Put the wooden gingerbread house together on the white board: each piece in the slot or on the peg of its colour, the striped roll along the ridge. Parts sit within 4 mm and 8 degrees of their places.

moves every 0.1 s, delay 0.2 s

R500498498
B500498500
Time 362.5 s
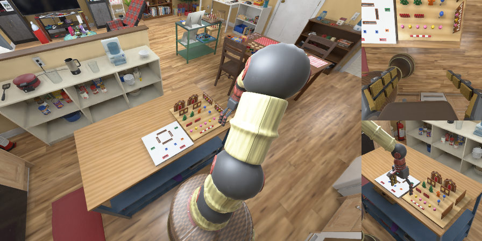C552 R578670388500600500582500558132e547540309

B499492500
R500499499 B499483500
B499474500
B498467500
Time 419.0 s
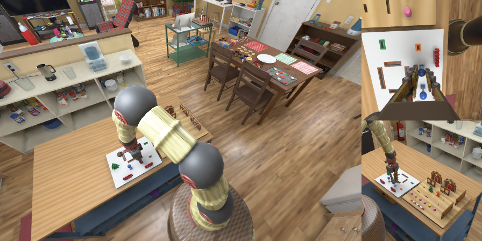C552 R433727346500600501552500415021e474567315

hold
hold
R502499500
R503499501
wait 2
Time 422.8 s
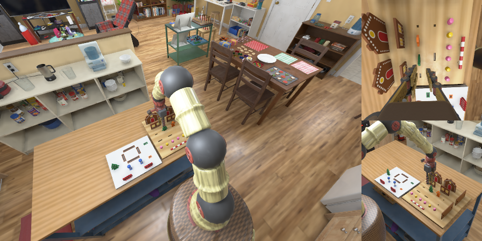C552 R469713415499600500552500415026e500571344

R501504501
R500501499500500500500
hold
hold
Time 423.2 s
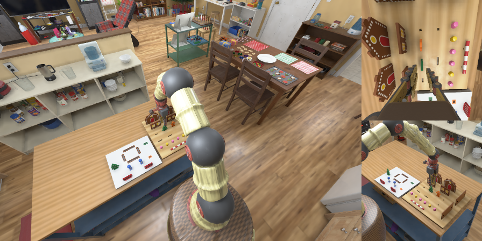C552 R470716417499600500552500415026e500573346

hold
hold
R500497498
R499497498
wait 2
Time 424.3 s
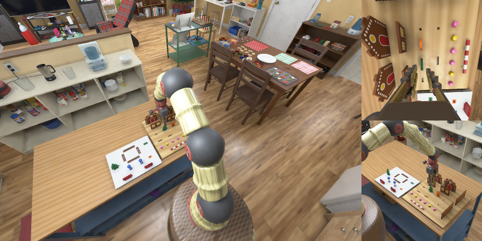C552 R469718416499600500552500415026e500575347

R501521499
R501519499501500500486
R500513499
R500508498
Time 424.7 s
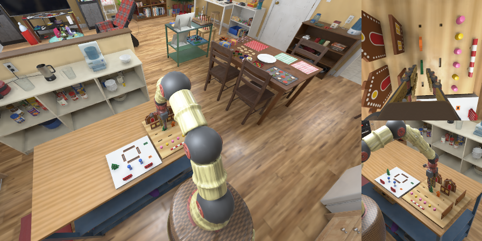C552 R469726416499600500552500415026e499579349

R500502499
hold
hold
R501499499500500500487
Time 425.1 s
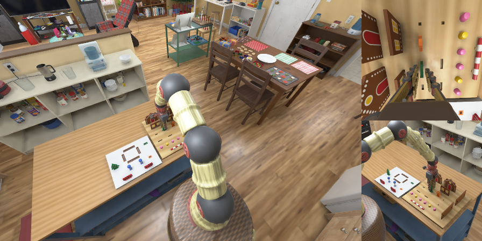C552 R469729416499600500552501415016e498582351

hold
hold
R500498499
hold
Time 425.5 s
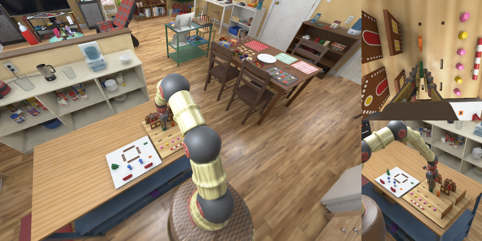C552 R469729416499600500552501415008e498582351

hold
hold
hold
R501491499
R499483497
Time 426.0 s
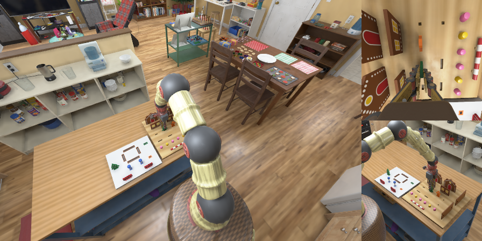C552 R469729416500600500552500415007e498582351

R491477490
R481478480
R470482471
R462487464
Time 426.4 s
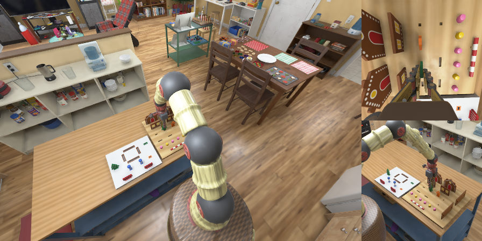C552 R467723414499600501552501415007e497576346

R458491462
R458494461
R461498462499500501500
R465502465
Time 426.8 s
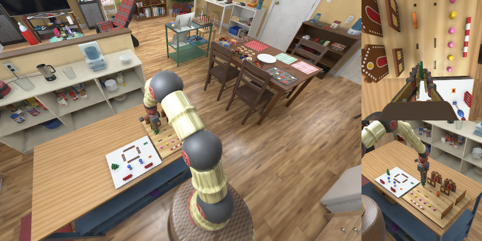C552 R453719402500600501552501415007e490572339

R471506471
R478509478
R488511488
R496510496
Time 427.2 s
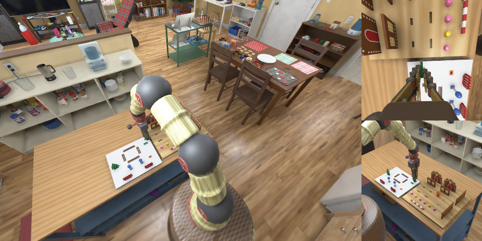C552 R436720386500600500552500415007e481572332

R501506499
hold
hold
hold
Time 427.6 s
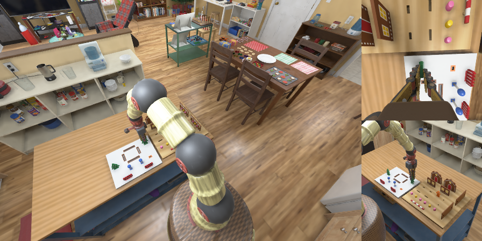C552 R434724384499600500552500415007e479574333

hold
hold
hold
R502499501
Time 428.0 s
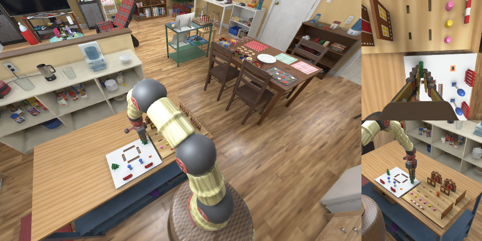C552 R434724384499600500552500415007e479574333

hold
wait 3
R501499499
R501500500
R501501500
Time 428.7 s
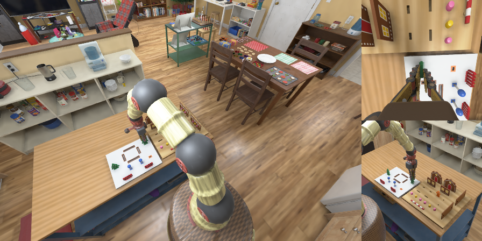C552 R434724384499600500552500415007e479575333

R501502500
R502502499
R502502499
R502502499
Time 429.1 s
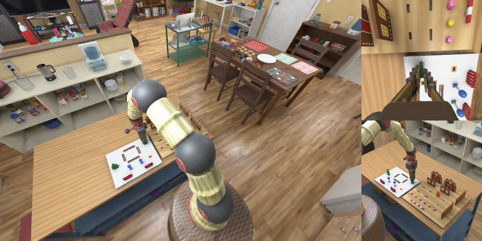C552 R434726384499600500552500415007e479576333

R501504500
R501505500
hold
hold
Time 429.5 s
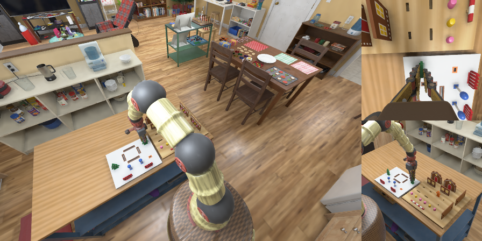C552 R434728385499600500552500415007e478576334

hold
hold
hold
hold
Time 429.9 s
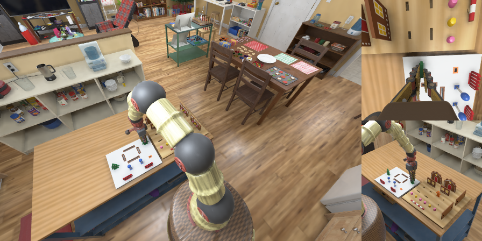C552 R434728384499600500552501415007e478577334

R502499499500500500519
hold
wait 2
R501498500
hold
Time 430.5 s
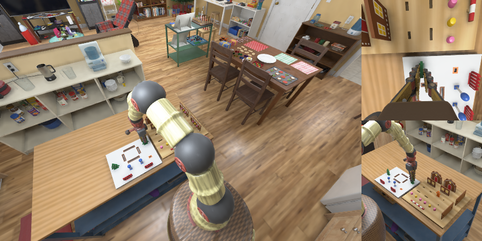C552 R434729384499600500552500415014e478577334

hold
hold
hold
hold
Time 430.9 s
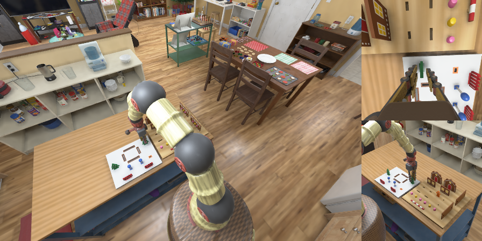C552 R434729384499600500552500415026e478577334

hold
R501497500
R502491500
R502483500
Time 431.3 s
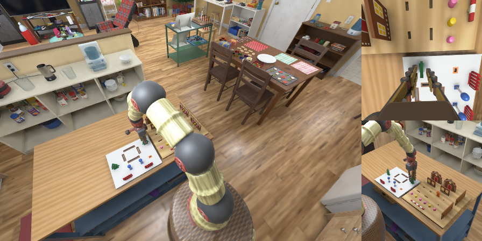C552 R434728384499600500552500415026e478577334

R502474499
R502469500
R507471505
R515477512
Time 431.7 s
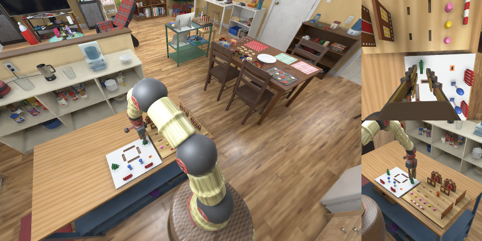C552 R434721384499600500552501415026e480573332

R527485522
R537489530
R543494534
R544496534
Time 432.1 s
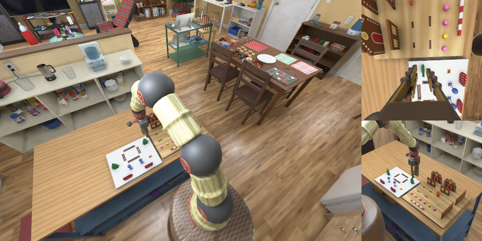C552 R444712393499600500552501415026e488567333

R544498533
R543499534
R544500535
R544502534
